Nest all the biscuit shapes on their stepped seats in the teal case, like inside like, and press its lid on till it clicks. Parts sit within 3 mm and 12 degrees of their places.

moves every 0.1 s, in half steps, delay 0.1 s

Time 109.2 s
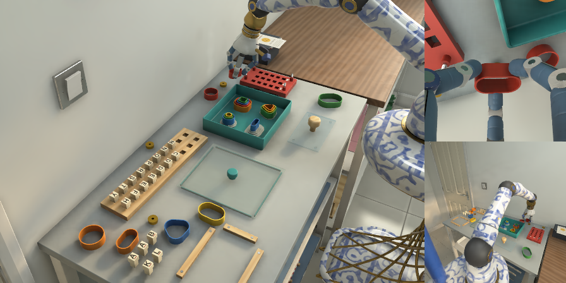C540 R523692579477597505407480470035t500475646i523512646m479513647e594596526

R531502369498472498500
R529502369498474498500e532452439
R529500369500476498500
R530502373500478498500
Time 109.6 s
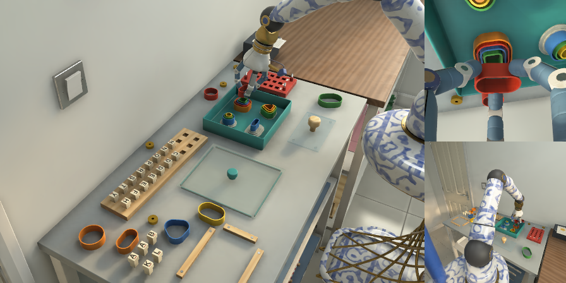C540 R529692554476597500414479454035t500475646i523512646m479513647e599587516

R527504383498482498500
R520510411498486498500i496500499m504496498
R513516444500492498500
R507514473
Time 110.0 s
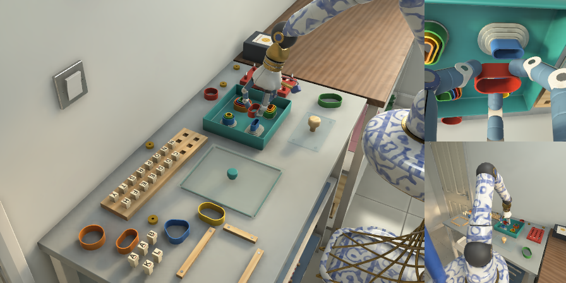C540 R534693530477597497421480442034t500475646i523513646m478513647e606581507

R503506490
hold
hold
hold
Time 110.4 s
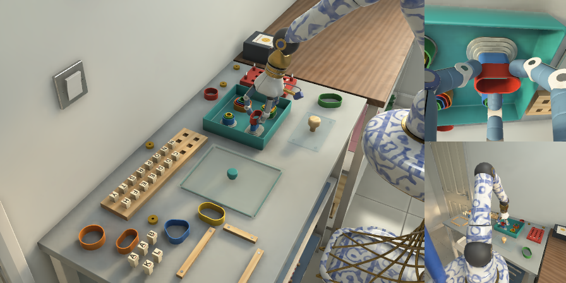C540 R535695526478597497421480442035t500475646i522513646m478512647e606581505

R498506502500498498500
R496512503501498496500
R496522501501498496500
R498528500
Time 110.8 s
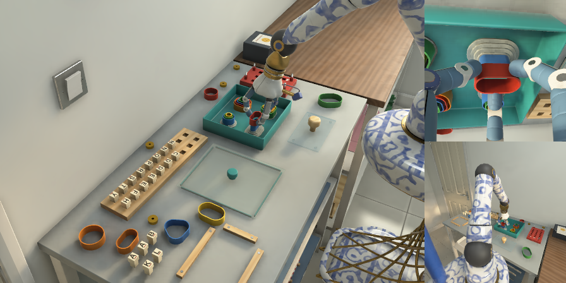C540 R535697526480598497422482441035t500475646i522513646m478512647e604582505

R500528502
R500520500
R500514498i497499499m505498498
R500508500
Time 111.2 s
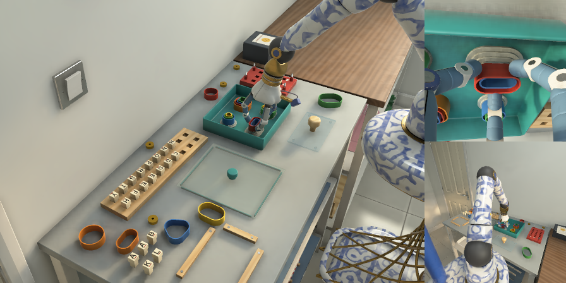C540 R535703526480598497422483440035t500475646i522513646m478512647e601584506

R502506502
R500504500
R500502500
hold
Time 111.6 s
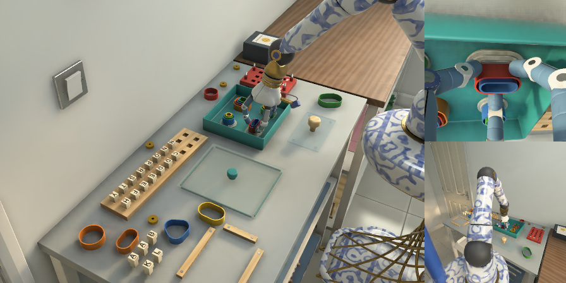C540 R535704526480598497422483440034t500475646i522513646m478513646e600585506

hold
Rt500501500i499499500m502498500
Rt500499500i500499500m500499500
Ri501501500m499500500
Rt500498500i501501500m499501500
Rt500498500i502502500m498501500
Rt500497500i503502500m498502500
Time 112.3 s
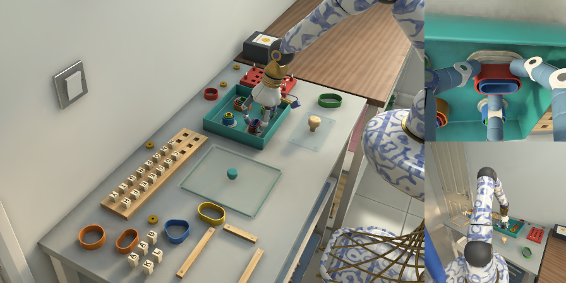C540 R535704526480598497422483440038t500473646i523513646m477514647e600585506

Rt500491500i508505500m493504500
Rt500491500i507504500m493504500
Rm494503500
hold
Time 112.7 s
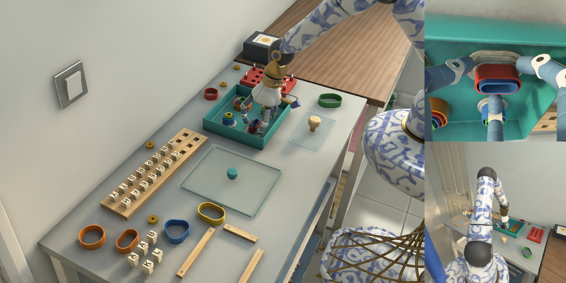C540 R535704526480598497422483440054t500465646i530518646m470517647e600585506

hold
hold
R500488500
R500464500
R491452511502502500500
